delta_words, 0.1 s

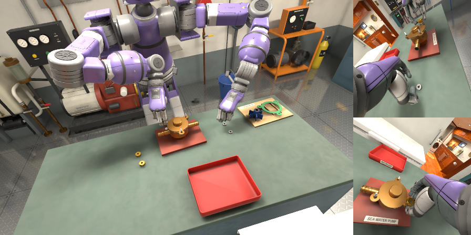R -110 494 557, 1 100 1, -1 1 -100, 29, tips 15 25 124, 24 69 125, 6 69 126, -10 40 63. L 156 566 603, 0 100 0, 69 0 72, 15, tips 17 -26 107, 17 -68 108, 6 -43 74, -10 -40 66. Base. Camera 607, -8 66 75, 99 12 0

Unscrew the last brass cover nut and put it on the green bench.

R right 0 cw 29 tipleft 1t500500500i500500501m500500500r500500503 L right 0 close 1t500500500i500499500m500500500r500500499 B500500500
